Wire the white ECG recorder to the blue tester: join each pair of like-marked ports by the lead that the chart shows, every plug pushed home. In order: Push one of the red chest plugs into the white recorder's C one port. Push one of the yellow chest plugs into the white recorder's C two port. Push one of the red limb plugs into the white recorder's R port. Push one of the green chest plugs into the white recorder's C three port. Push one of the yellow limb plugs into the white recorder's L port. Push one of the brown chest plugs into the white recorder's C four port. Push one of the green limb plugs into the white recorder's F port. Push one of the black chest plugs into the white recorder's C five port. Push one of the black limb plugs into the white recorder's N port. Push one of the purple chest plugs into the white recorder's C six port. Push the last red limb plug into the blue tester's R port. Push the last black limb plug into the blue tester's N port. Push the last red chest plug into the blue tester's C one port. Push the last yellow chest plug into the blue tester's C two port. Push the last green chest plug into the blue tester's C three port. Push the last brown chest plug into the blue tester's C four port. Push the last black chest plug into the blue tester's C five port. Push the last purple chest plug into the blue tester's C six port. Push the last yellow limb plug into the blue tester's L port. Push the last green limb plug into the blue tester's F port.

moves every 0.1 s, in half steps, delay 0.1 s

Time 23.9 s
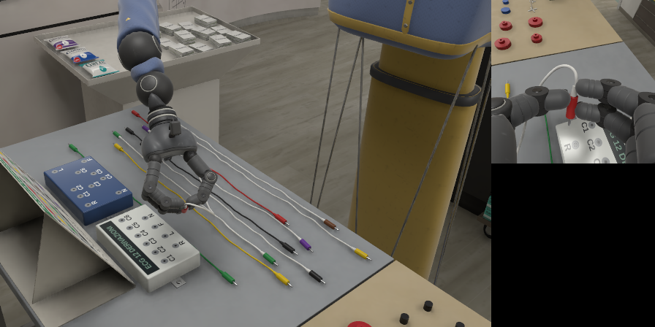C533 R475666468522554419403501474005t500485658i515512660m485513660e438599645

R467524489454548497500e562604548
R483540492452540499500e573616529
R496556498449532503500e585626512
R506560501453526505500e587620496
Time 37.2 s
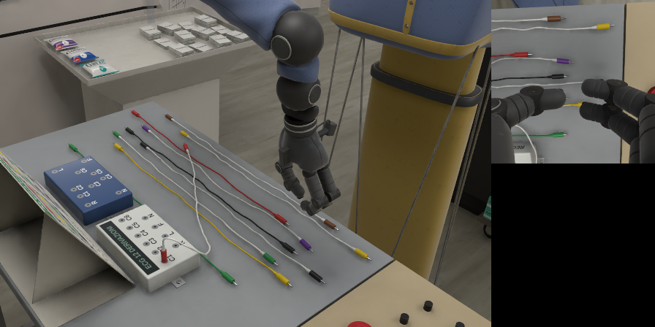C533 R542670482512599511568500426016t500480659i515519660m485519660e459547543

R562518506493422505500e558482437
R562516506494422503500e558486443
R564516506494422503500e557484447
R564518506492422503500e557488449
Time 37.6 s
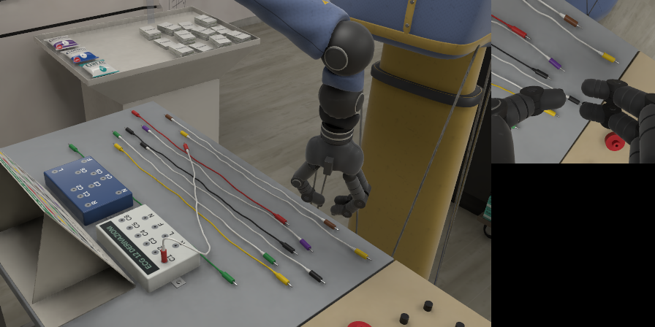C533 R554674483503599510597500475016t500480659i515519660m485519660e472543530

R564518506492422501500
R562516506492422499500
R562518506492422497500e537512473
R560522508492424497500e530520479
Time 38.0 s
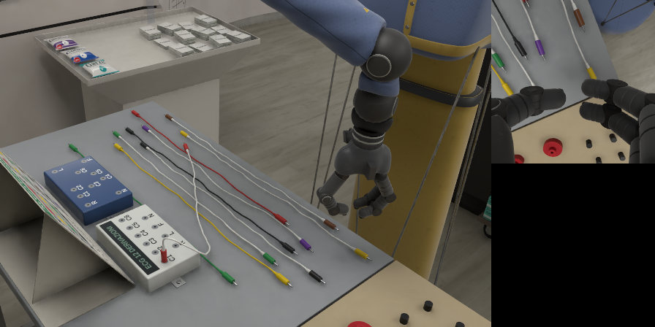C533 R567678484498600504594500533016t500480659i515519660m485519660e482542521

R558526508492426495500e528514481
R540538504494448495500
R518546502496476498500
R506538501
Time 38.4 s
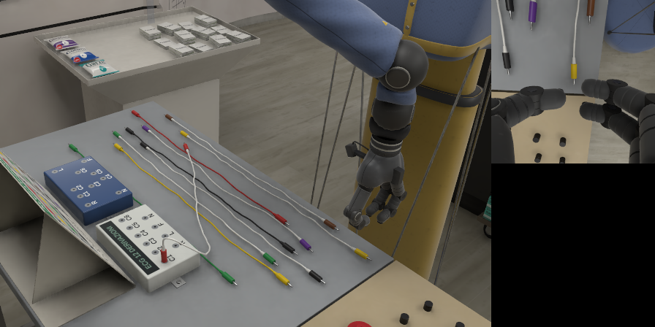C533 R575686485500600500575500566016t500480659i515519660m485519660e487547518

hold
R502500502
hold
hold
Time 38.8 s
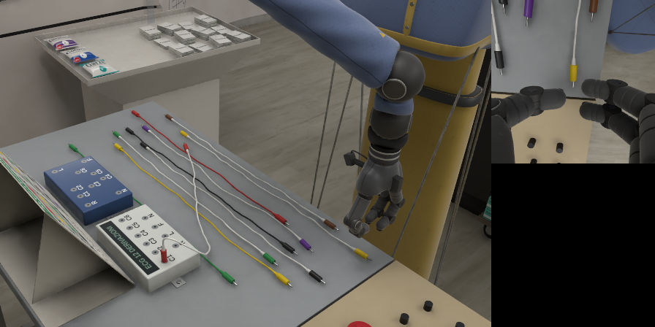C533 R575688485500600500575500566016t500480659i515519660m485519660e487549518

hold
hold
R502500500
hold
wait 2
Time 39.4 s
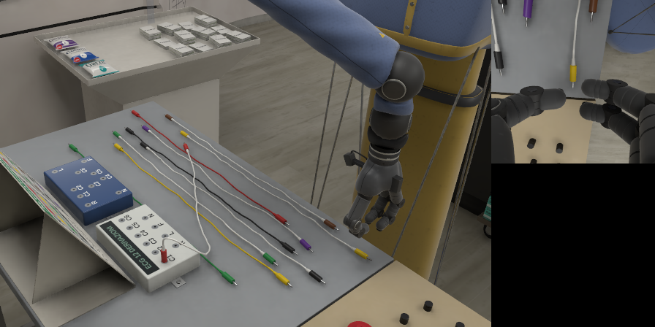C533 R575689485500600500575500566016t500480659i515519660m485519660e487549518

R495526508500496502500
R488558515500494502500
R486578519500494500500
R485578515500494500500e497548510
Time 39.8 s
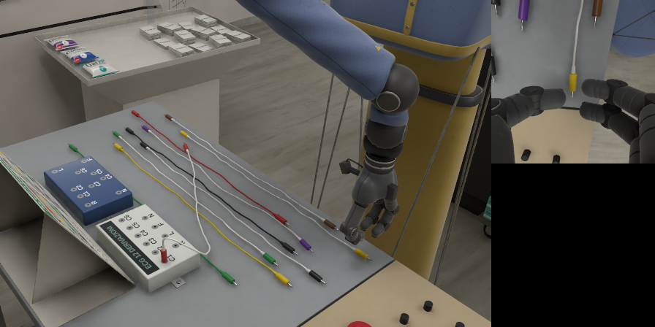C533 R573699487500600500573500568016t500480659i515519660m485519660e487556519

R491562509
R498542504500498500500
R504522502
R504506500
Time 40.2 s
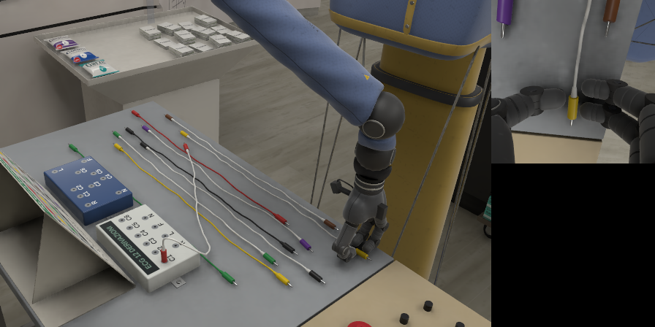C533 R571709489500600500572500570015t500480658i515518659m485518659e488562520

Rm500500501
R502504500
Rt500504501i500497501m500497501
Ri500496501m500496501
Rt500504501
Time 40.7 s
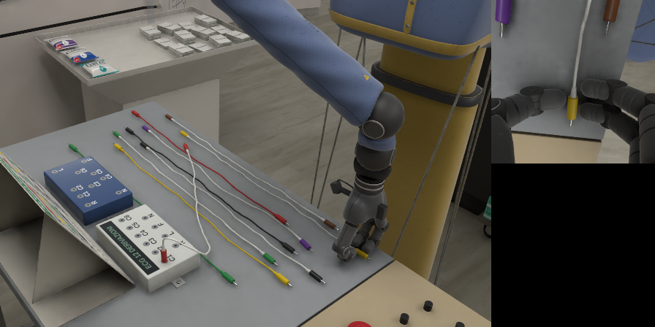C533 R572709489500600500572500570012t500482658i515517659m485517659e488562520

Rt500503501i500496501m500496501
Rt500503501i500496501m500496501
Rt500498501i500496501m500501501
Rt500499500i500499500m500500501
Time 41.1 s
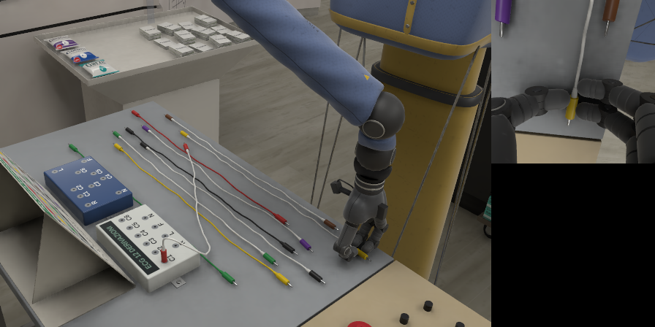C533 R572709489500600500572500570005t500485659i515513660m485513660e488562520

Rt500506496i500495497m500494497
Rt500513492i500490494m500489494
Rt500518489i500486492m500486492
R500500500t500516490m500487493
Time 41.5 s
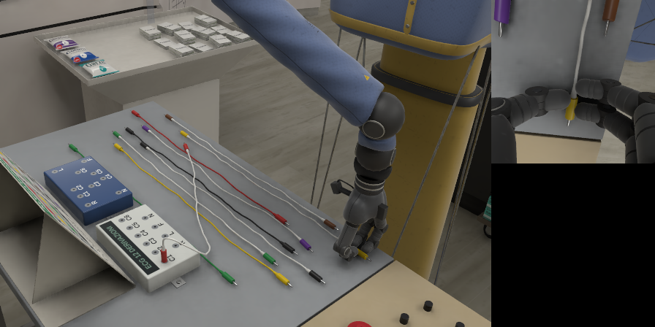C533 R572709489500600500572500570003t500486657i515511658m485512658e488562520

R500482500t500513493i500489495m500489495
R500462502500504502500t500511494i500490496m500490496
R497444506500522502500t500509495i500492496m500492496
R493434513500542500500t500507496i500493497m500493497
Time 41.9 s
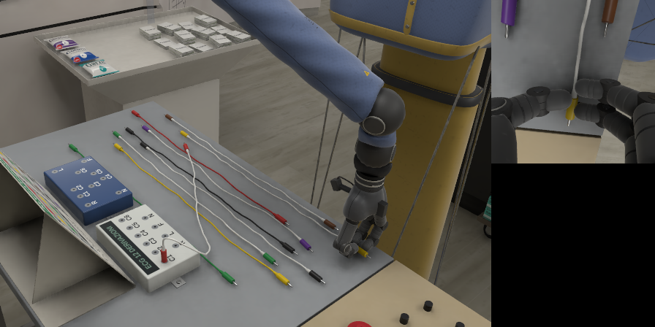C533 R571704489500600500574500568002t500487657i515511659m485512659e486559521

R482432518500560500500t500505498i500495498m500495498e457474526
R476434520500572500500t500503499i500497499m500497499e455476530
R467444513504578500500e457484532
R457452504506578501500t500503499i500498499m500497499
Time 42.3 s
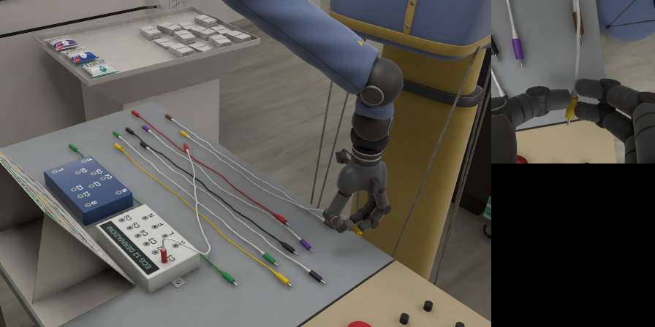C533 R567690493500600500596500528003t500486658i515511660m485512660e476554527

R449462491510578501500
R439470484512576499500
R432474481514576497500e451500545
R432476481513576495500e449502551
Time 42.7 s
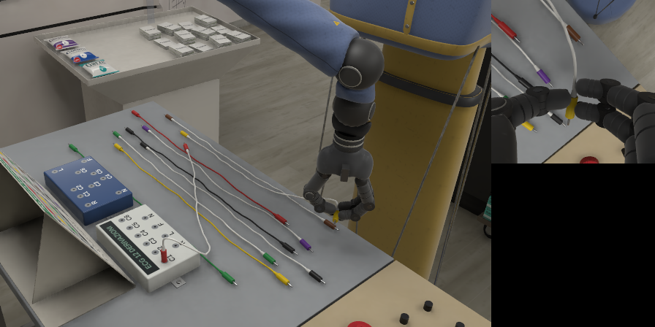C533 R554683491503600507596499471004t500486659i515512660m485513660e466553536

R432474479511578495500e448508555
R432474481511578493500e446512563
R432476481509576491500e445516569
R432476481507576489500e442518579
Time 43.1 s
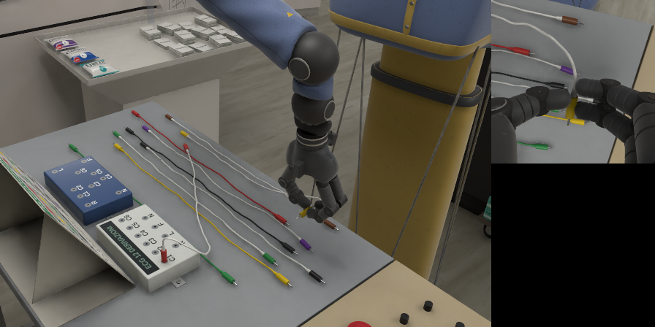C533 R539678487513599511565500424003t500486659i515512660m485513660e455555549

R431478483505576488500e444522583
R429476483503576486500e443524593
R425478483502576482500e444530601
R423480484500574480500e444536615
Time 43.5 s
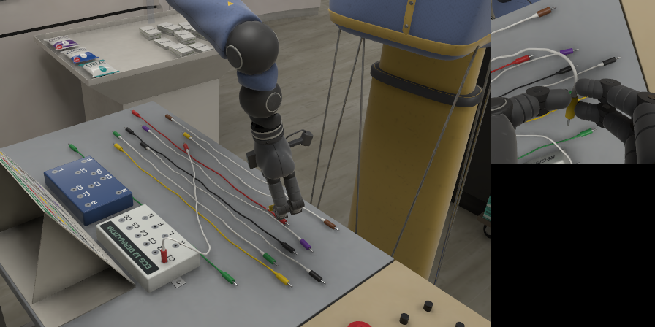C533 R524673483527596504514500401003t500486659i515512660m485513660e443559568

R421484486496574476500e447544627
R419488488493572471500e452550642
R413490489485570468500e458558657
R412494491479568468500e470566664
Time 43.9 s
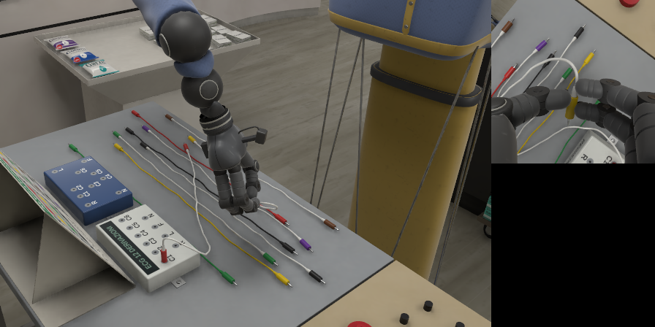C533 R506670479541589483461500408003t500486659i515511660m485512660e433569597

R412496493475568467500i500497498e481570669
R412498491469568469500t500504497i500496498m500496498e496572668
R414498492465568472500e508572664
R414498492462568478500e519572651
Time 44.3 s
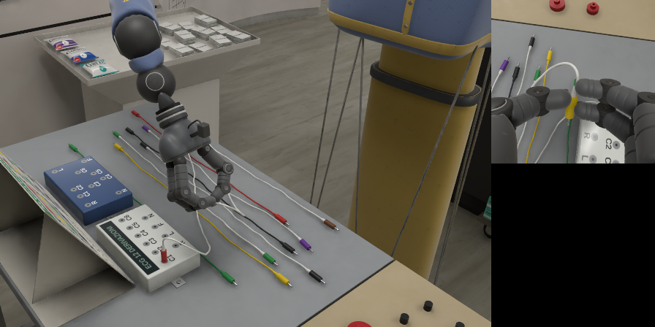C533 R487669476542574447422501438003t500486658i515511660m485512660e431582630

R418498492459566484500t500505497i500495498m500495498e529576631
R423500490457564488500e536576608
R437508492455558492500t500506496i500495497m500494497e544582583
R450520493454552496500
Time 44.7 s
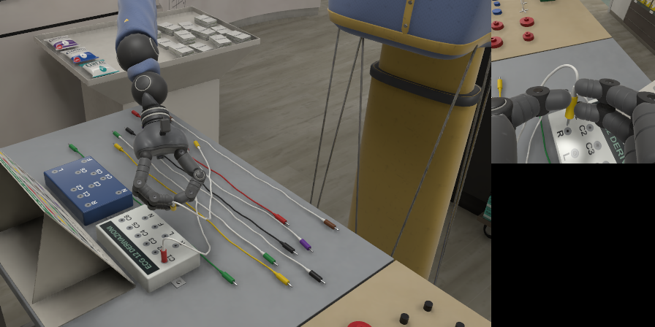C533 R468668474517551416402500480002t500486658i515511660m485512660e438596652

R466532495454544497500t500508496i500494497m500493497
R486550497452534501500
R498560498451528505500e577622495
R508558501457522506500t500509495i500493496m500492496
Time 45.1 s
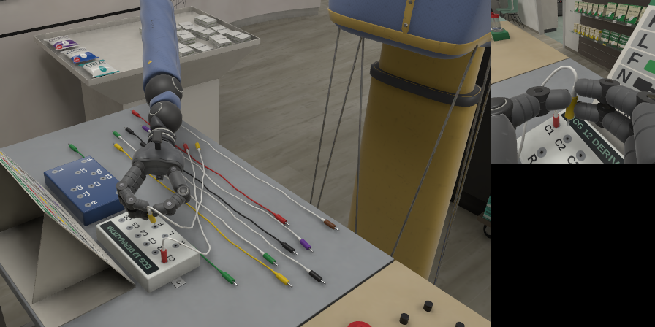C533 R460675473493522403400500507002t500487658i515511660m485512660e451618656

R510544501467518505500
R510524501480510504500t500510494i500492495m500491495
hold
hold
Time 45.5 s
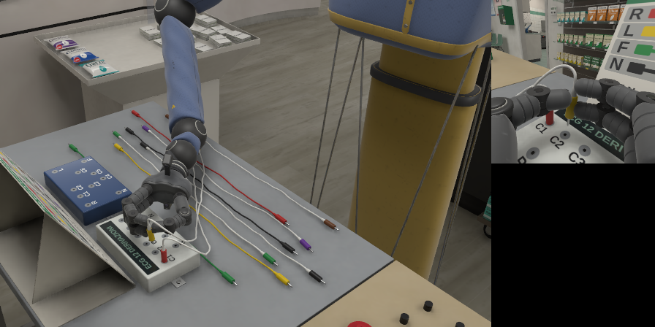C533 R460683473484503401401500516002t500487659i515511660m485512660e459629654

Rt500511493i500491495m500490495
R504498498500502500500
R504498498t500512492i500490494m500489494
R506504501
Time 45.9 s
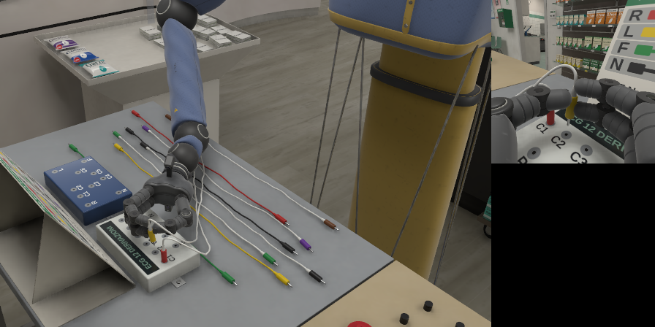C533 R460683473483503402402500517002t500487659i515511660m485512660e460630653

R506516503
R506520501t500514492i500489494m500488494
R504514496
R503508492t500515491i500488493m500487493
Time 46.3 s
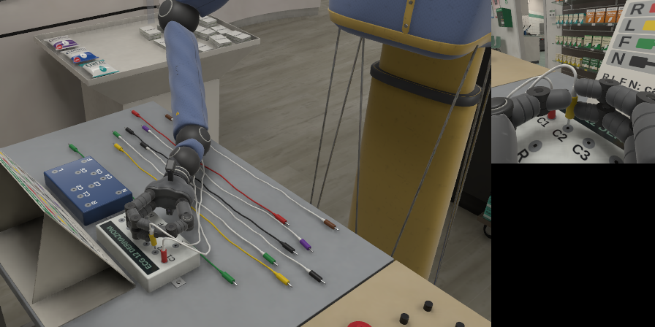C533 R461687473483503402402500517002t500487659i515511660m485512660e461632652

R501506492
R503506494t500516489i500487492m500486492
R502508498
R506510503502500504500t500516489i500486491m500485492
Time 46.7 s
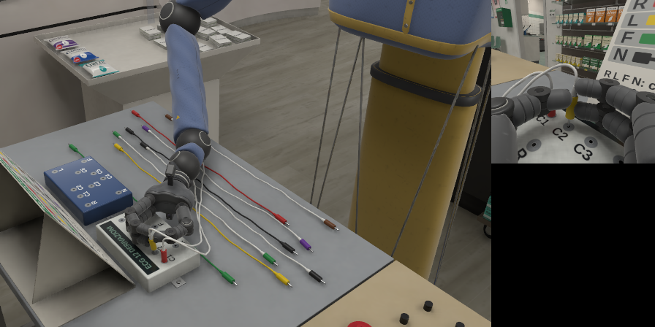C533 R461688472483503402402500517001t500487659i515511661m485512660e462633651

R509512509501500512500
R511510509501500512500t500517489i500485491m500484492
R509508507
R506504505502500502500t500518487i500484490m500483490
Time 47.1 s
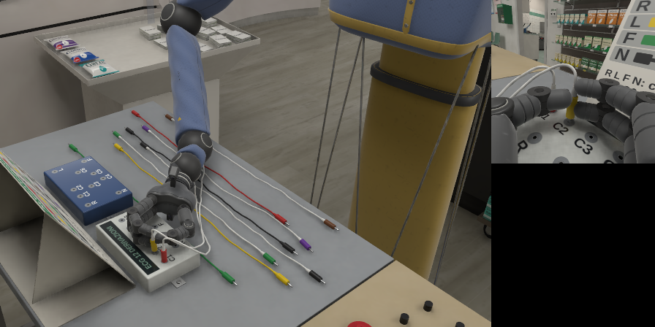C533 R461689473482502402402494517001t500487659i515510661m485512661e462633651

hold
hold
R506510503e496498496
R506516503
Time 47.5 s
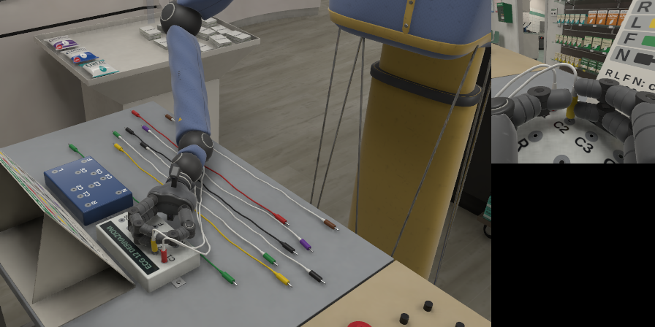C533 R462689473482502402402494517001t500487659i515510661m485512661e462633651

R504520504
R504526504
R504526502
R506528505
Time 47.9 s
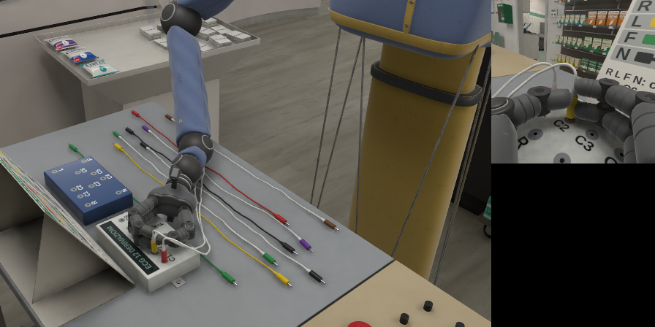C533 R462690473482502402402493517001t500487659i515510661m485512661e462634650

hold
R504518502
R504512502
R504504502
hold
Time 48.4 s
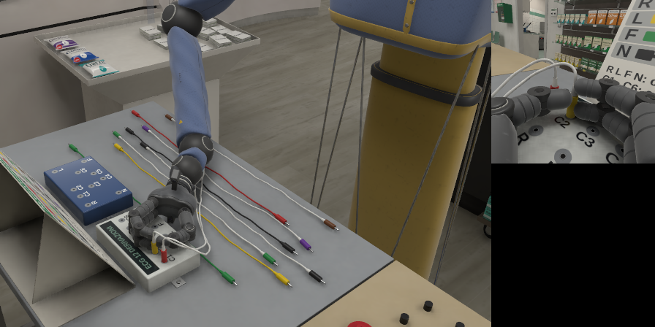C533 R462691473482502402402494517001t500487659i515510661m485512661e463634650

hold
hold
Rt500512491i500490493m500489493
Rt500500496i500501497m500500497
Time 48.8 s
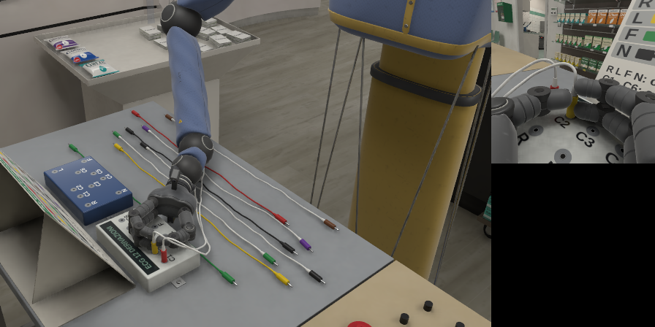C533 R462691473482502402402494517001t500487659i515510661m485512661e463634651

Rt500492499i500509499m500508499
Rt500490500i500511500m500509500
R504498500i500510501m500509501
R504494500t500496501i500504501m500504501
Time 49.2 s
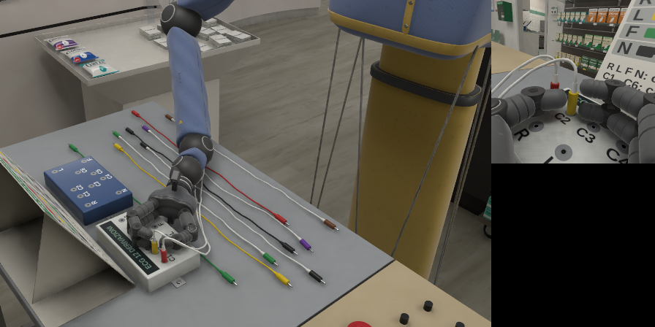C533 R462692473482503402402494517019t500478658i515520660m485520660e463634651

Rm500501500
R504496502
R503494510t500501500
R504492518
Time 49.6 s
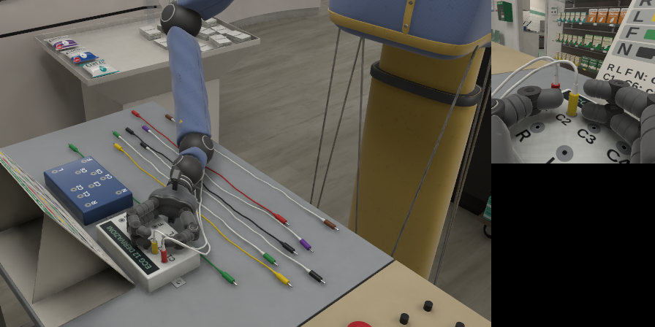C533 R462691474482503402402494517021t500477659i515521660m485521660e463634652

R506492523
R506492523
R507494515
hold
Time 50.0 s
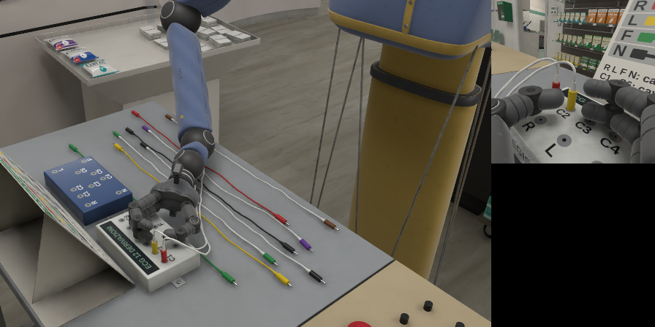C533 R463690478482503402402494517020t500478659i515521660m485521660e462632656

hold
R502498498
R502492500
R503472508508500499500t500503499i500497499m500498499e477470514
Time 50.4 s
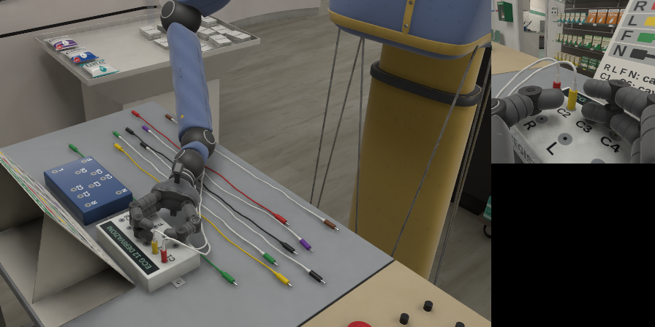C533 R463690478482503402402494517020t500478659i515521660m485521660e462632656

R505446515518500498500t500502500i500498500m500497500e457442528
R504414522529500495500t500504499i500497499m500497499e442414542
R509396527535496493500t500500501i500499500m500499500e435396548
R515402528539484496500e430380539
